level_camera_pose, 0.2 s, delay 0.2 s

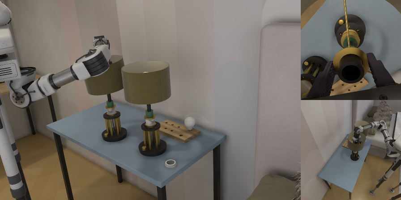R -282 468 1569, 2 100 1, -28 -1 96, 55. Base. Camera 802, -3 35 94, 100 8 0
R430617642502600501472499596055 B500500500

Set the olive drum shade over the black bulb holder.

R429618642502600501472499596072
